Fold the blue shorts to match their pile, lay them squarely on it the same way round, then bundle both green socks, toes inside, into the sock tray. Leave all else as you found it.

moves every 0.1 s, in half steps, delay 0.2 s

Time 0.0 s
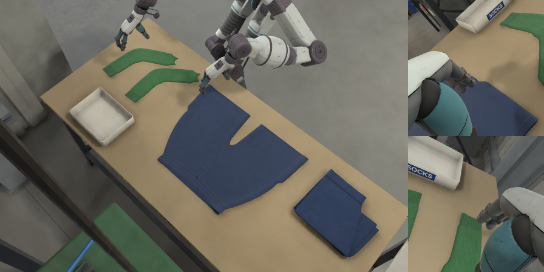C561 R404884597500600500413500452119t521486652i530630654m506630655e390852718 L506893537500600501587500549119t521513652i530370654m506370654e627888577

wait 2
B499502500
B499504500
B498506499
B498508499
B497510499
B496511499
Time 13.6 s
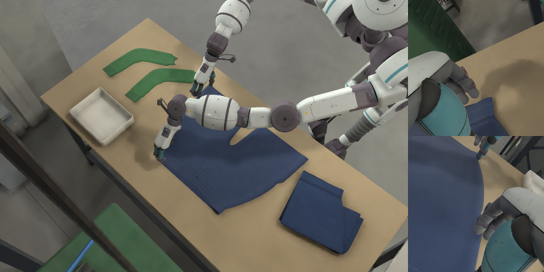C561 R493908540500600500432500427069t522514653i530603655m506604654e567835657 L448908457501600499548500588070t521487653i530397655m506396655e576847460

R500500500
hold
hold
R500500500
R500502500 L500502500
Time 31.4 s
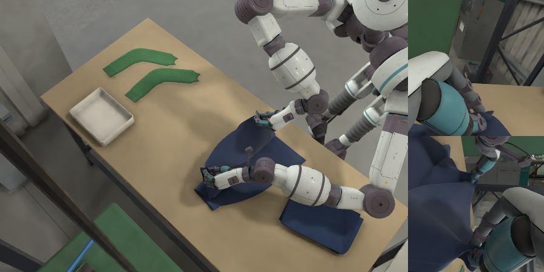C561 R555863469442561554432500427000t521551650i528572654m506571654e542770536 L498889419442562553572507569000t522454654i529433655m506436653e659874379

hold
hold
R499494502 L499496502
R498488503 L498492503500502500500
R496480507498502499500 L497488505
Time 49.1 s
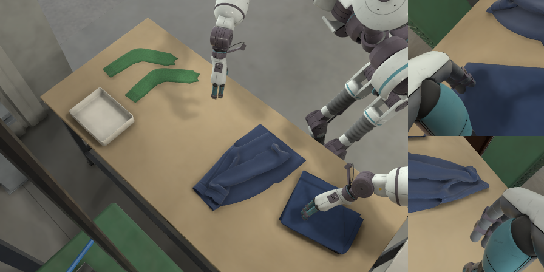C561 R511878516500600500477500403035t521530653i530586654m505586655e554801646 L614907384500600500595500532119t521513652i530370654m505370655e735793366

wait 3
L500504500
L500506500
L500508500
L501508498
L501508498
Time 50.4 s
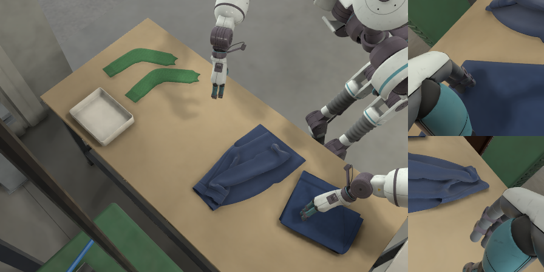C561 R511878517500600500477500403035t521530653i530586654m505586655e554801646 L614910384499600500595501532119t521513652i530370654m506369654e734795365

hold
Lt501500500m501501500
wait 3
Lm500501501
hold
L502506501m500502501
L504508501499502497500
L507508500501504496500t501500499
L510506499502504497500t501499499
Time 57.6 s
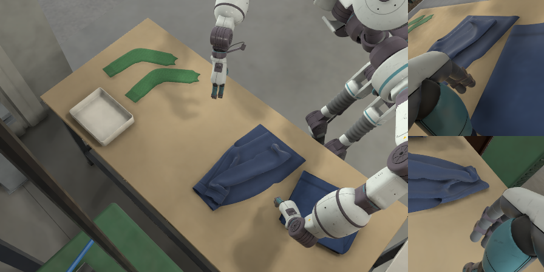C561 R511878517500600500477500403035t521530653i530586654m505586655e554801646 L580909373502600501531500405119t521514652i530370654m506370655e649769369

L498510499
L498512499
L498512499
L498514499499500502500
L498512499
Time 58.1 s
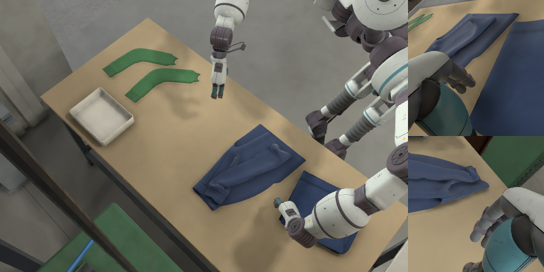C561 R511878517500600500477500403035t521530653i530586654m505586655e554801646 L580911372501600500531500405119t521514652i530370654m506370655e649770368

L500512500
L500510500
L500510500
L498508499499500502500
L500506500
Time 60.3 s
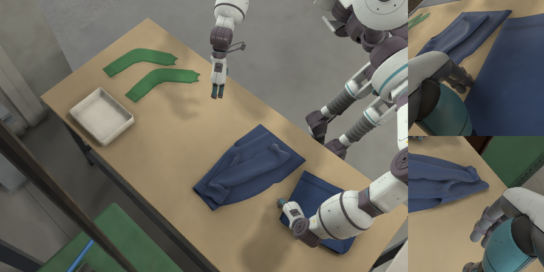C561 R511878517500600500477500403035t521530653i530586654m505586655e554801646 L584915374499600500532500405119t521514652i530370653m506370655e652772366

L510500507500506500500
L511500505500506500500
L510500507500504500500
L510500507500504500500
L510500507500506500500
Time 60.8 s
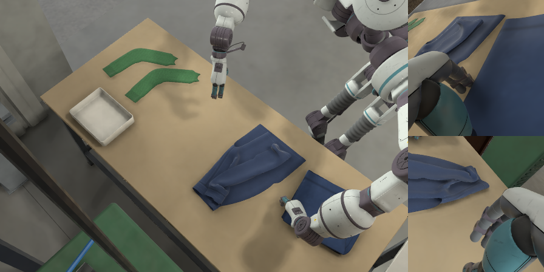C561 R511878517500600500477500403035t521530653i530586654m505586655e554801646 L587915376500600501527501404119t521514652i530370653m506370655e653771366

L510500507500506500500
L512500508500506500500
L510500507500506500500
L510502507500506500500i501501500
L510502507500506500500
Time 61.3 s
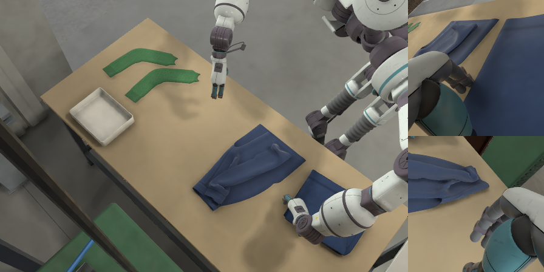C561 R511878517500600500477500403035t521530653i530586654m505586655e554801646 L589915377499600501524501403119t521514652i530370653m506370655e654771366

L513500506498506499500
L513500506498506499500
L512500508500506500500i501501501
L511500505501506498500
L511500505501506498500
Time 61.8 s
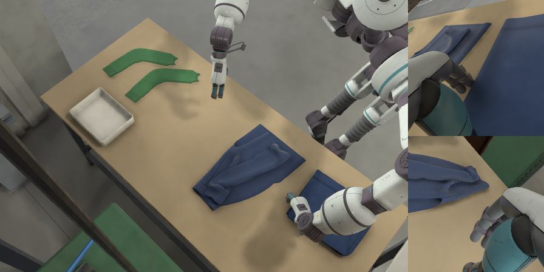C561 R511878517500600500477500403035t521530653i530586654m505586655e554801646 L592915379499600500519500402119t521514652i530370653m506370655e654770367

L511502505500506500500
L511502505500506500500
L511500505500506500500
L511500505500506500500
L510500507498506499500
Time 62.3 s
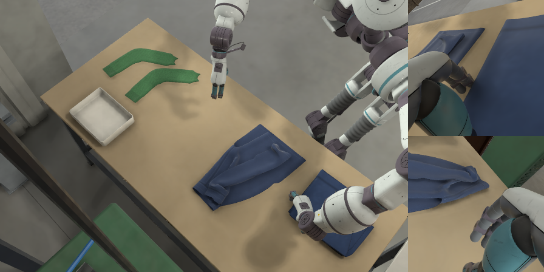C561 R511878517500600500477500403035t521530653i530586654m505586655e554801646 L595915381500600501514501401119t521514652i530370653m506370655e655769367

L510500507498506499500i501501500
L511500505500506500500
L512502503500506500500
L512502503500506500500
L511500505500506500500
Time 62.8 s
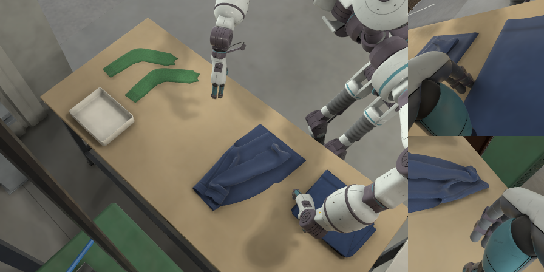C561 R511878517500600500477500403035t521530653i530586654m505586655e554801646 L597915382500600501509501400119t521514652i530371654m506370655e655768367

L513500506500506500500i501502500
L511500505i500504501
L509502504500504500500i500505501
L506500502i500508503
Li501509503
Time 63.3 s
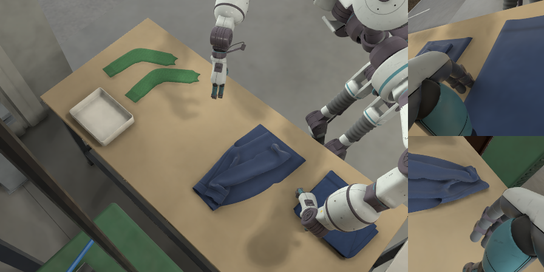C561 R511878517500600500477500403035t521530653i530586654m505586655e554801646 L600915384500600501505501400119t521514652i530372653m506370655e656768367

L503502499498502499500
Lt501499500
Li501506501
hold
hold
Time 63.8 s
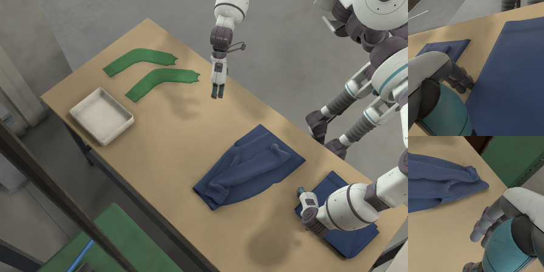C561 R511878517500600500477500403035t521530653i530586654m505586655e554801646 L601915384500600501504501400119t521515651i529376655m506370655e656767367

L501502498t500498501i501506502
Li501507502
hold
hold
L497496498t501496501m500501500
L489486498497498501500t500497500i501503501
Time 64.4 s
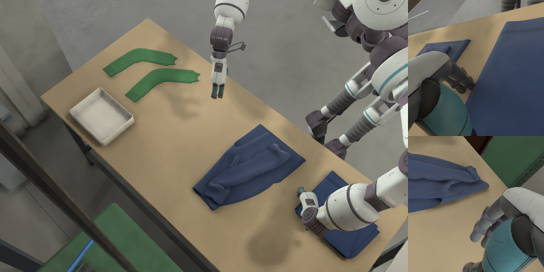C561 R511878517500600500477500403035t521530653i530586654m505586655e554801646 L601915384500600501504501400119t521515651i529377656m506370655e656767367

L479472498t500496501i500499500
L474460500497496501500t500491503i500502500m500505500
L470448502498492499500t500490503i500504499m500506500
L468440501500488500500t500496500i500495498m500500499
L468436498500486500500t500497499i500495498m500500499
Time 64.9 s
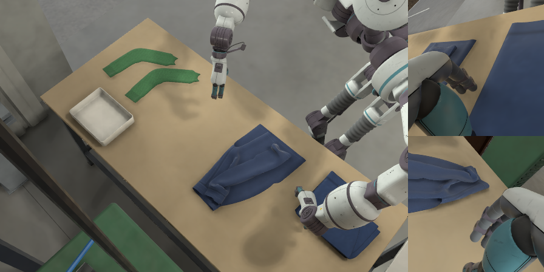C561 R511878516500600500477500403035t521530653i530586654m505586655e554801646 L598910384500600500505500400114t521510653i530380656m506372655e656764368

L470436495500486500500t500496499i500500499m500503500
L476442496500488500500t500492500i500507500m500508501e521472509
L481450497500492500500t500490500i500510500m500511500e532484499
L487464498500494500500t499489500i500510500m500511500
L491472496500494500500t499490500i500511500m500511500
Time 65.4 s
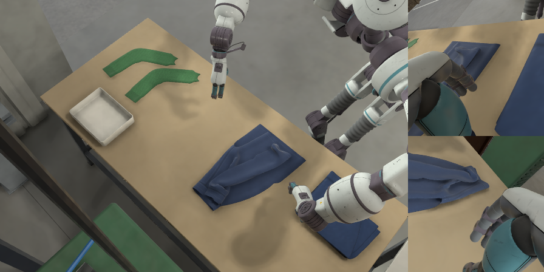C561 R511878517500600500477500403035t521530653i530586654m505586655e554801646 L590894383500600499516499401099t522499654i530382655m506378655e659754372

L496488499t500490500i500511500m500511500
L497494501t500491500i500511500m500511500
Lt500492500i500511500m500511500
Lt500492500i500510500m500511500
Lt500492500i500505500m500511500
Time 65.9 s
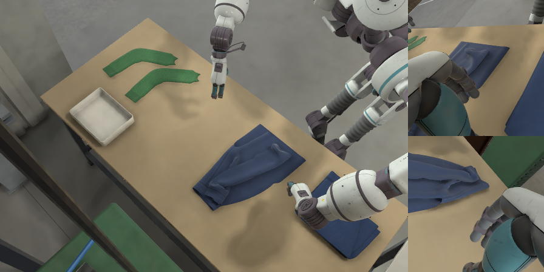C561 R511878517500600500477500403035t521530653i530586654m505586655e554801646 L588888383500600499520499402066t521484654i530399655m506396655e662752372

Lt500493500i500505500m500505500
Lt500497500i500504500m500505500
L499500497i500503500m500502500
L499498494501498503500t501492498i500506499m500505499
L500496493499496504500t500499500i500501500m500502500
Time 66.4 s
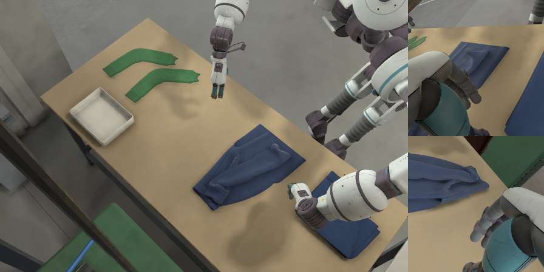C561 R511878517500600500477500403035t521530653i530586654m505586655e554801646 L588888383500600499520499402044t521473654i530410655m506409655e662752372

L499494490498496506500
L499494487500494507500
L497492483499492509500t500501500i500499500e521498497
L497490479499490509500e523494498
L496488478498490511500e528496497
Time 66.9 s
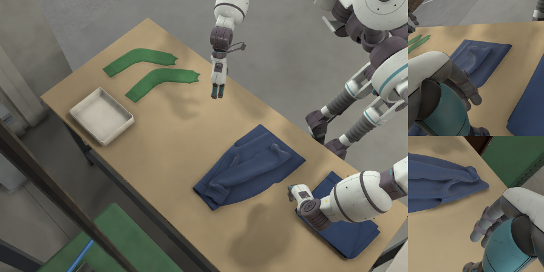C561 R511878517500600500477500403035t521530653i530586654m505586655e554801646 L588887381496600499523500403039t521472654i530413655m506412655e666752371

L498488474498488513500e536502493
L498488470497488515500e540500493
L498484467497486515500e542500494
L498486467497484515500e545502494
L497486465496484517500e550506493
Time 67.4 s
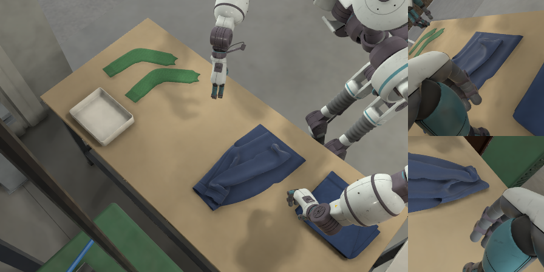C561 R511878517500600500477500403035t521530653i530586654m505586655e554801646 L586884374486599497532501405040t521472653i530412655m506412655e674752370

L497484462498482518500e555506493
L500486460498480518500e555510493
L502486458497480519500e558512493
L502484458495480518500e559514494
L503486456497478519500e562520493
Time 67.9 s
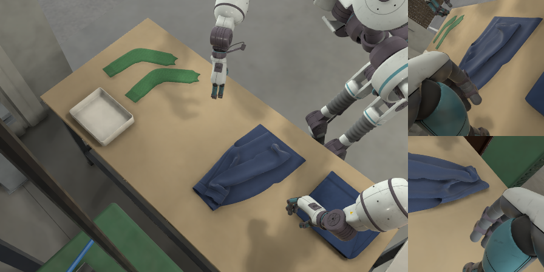C561 R511878517500600500477500403035t521530653i530586654m505586655e554801646 L585881365473596491547505412040t521472653i530412655m506412655e686753368

L504490455497476519500e562524493
L505492453497476519500e562528493
L505494456496476517500
L507498457497474515500
L508500459499474516500e561540495
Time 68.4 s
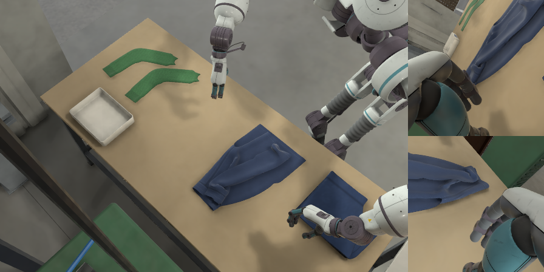C561 R511878517500600500477500403035t521530653i530586654m505586655e554801646 L585877354462591483560511421040t521472653i530412655m506412655e702758367

L508506462499474516500e559546494
L507510464498474513500e555550493
L505512467499474512500e548554493
L504518472502474511500e545558494
L502522475502474511500e542562494
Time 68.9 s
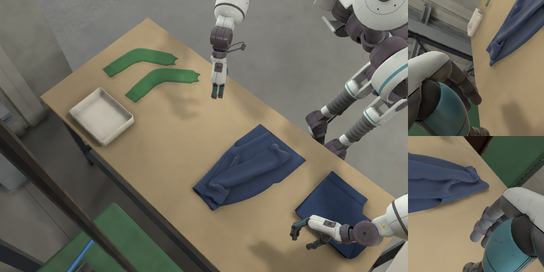C561 R511878517500600500477499403035t521530653i530586654m505586655e554801646 L587878342455584471576520438040t521472653i530412655m506412655e716769365

L500524478502476508500e539564495
L498528484504476505500e532566495
L493526486507476504500e525566495
L489526488509476504500
L485526490509478504500
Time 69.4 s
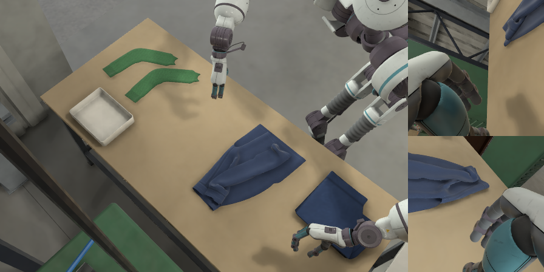C561 R511878517500600500477500403035t521530653i530586654m505586655e554801646 L587883336456582464586527456040t521472653i530412655m506412655e726784364

L479526491511478502500
L477524492513480502500e497564493
L473522494513480502500
L468518498513482502500
L464518500514482500500
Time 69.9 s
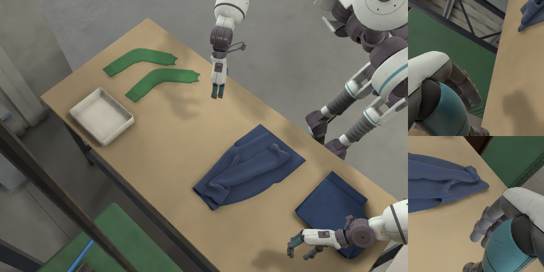C561 R511878517500600500477500403035t521530653i530586654m505586655e554801646 L583890334461585464592532477040t521472653i530412655m506412655e728800362

L461518505516484498500
L459516511516486498500e471552493
L456514516514486497500e467542492
L451510520515488496500
L442512529518488495500
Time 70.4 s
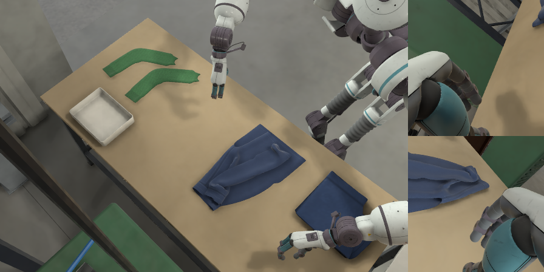C561 R511878517500600500477500403035t521530653i530586654m505586655e554801646 L575895335467590470594533495040t521472653i530412655m506412655e723814361

L443508532515492496500
L448506531513494494500e454528493
L450500536513496494500e450520493
L447494540513496494500e447516493
L449496541512498493500e450520496
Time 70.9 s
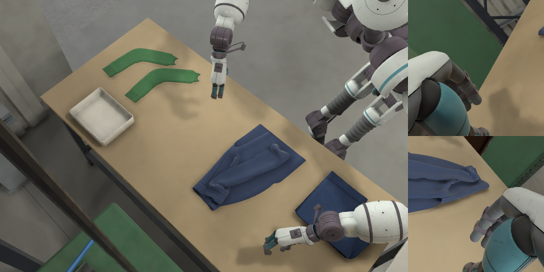C561 R511878516500600500477500403035t521530653i530586654m505586655e554801646 L562898342473594480595529507040t521472653i530412655m506412655e712824359

L449492541510500492500e446512495
L452490543510500492500e447510496
L452484543510500492500e445506497
L456484545508502491500e449504497
L457482543507502493500e451502498
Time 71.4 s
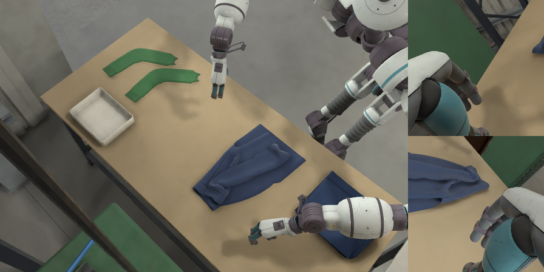C561 R511878517500600500477500403035t521530653i530586654m505586655e554801646 L549896353479597489597522511040t521472653i530412655m506412655e699828357

L460480543507502493500e451496498
L461478541506504492500e452492500
L465478539506504492500e452490500
L468476537503504492500e457488500
L471478536503504492500e458488501
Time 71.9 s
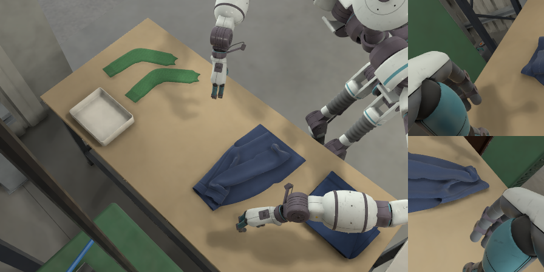C561 R511878517500600500477500403035t521530653i530586654m505586655e554801646 L538891364486599496598514510040t521472653i530412655m506412655e685828357

L474476536502504494500e463488502
L476478532504502493500e463486502
L478480529503502492500e466484501
L480478527502504494500e467486502
L483480525501504496500e472488503
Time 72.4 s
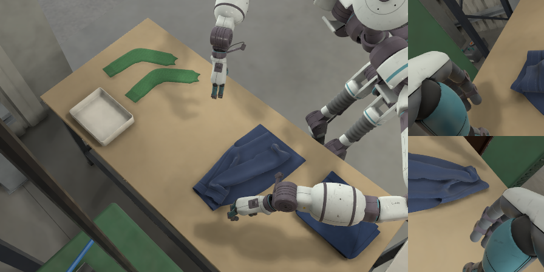C561 R511878517500600500477500403035t521530653i530586654m505586655e554801646 L532886373493600499599507507040t521472653i530412655m506412655e675825357

L487482523501502496500e474486502
L488482521501502496500
L489484517501502496500
L491486513501502496500
L492490512e484488502
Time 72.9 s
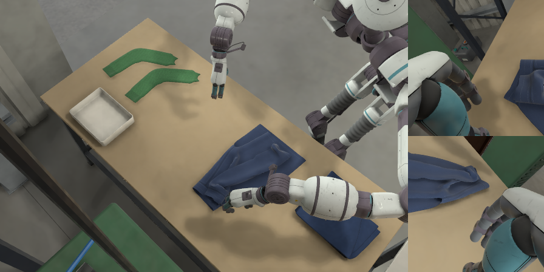C561 R511878517500600500477500403035t521530653i530586654m505586655e554801646 L528881380497600500600503505040t521472653i530412655m506412655e668821358

L493492510499502497500
L497494505
L499496504
hold
L500500500
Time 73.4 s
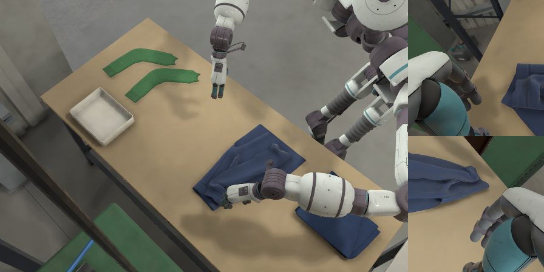C561 R511878517500600500477500403035t521530653i530586654m505586655e554801646 L526878382500600500600500503040t521472653i530412655m506412655e664819358

hold
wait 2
Rt500498500i500504501m500498499
Rt500487502i498516503m501484489
Rt500472502i495527502m502474470
Rt500464500i493535498m502472449
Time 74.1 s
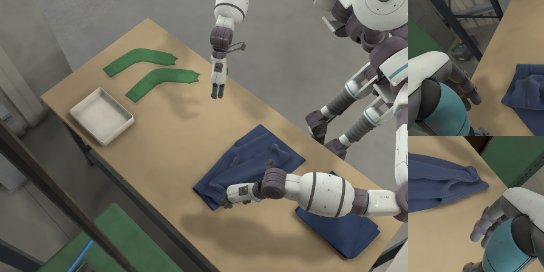C561 R511878517500600500477500403037t521529653i530588655m506585654e554801646 L526878383500600500600500503040t521472653i530412655m506412655e664819358

Rt501472497i494526496m503485455
Rt500483496i496515496m501496473
Rt500493498m500498492
Ri500503499m500500496
hold
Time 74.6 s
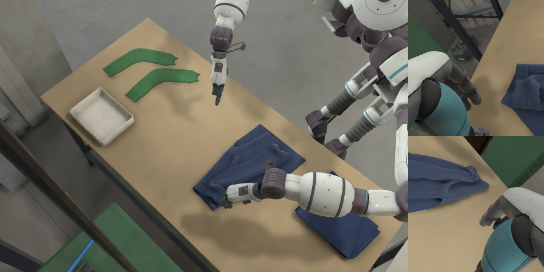C561 R511878517500600500477500403081t522489653i522627654m508554596e554801646 L526878383500600500600500503040t521472653i530412655m506412655e664819358

hold
Lt500501500i500499500
Lt500507501i499491502m500507496
Lt499520502i496478502m500522480
Lt500528501i493467499m502533456
Lt501530498i493469496m502522454
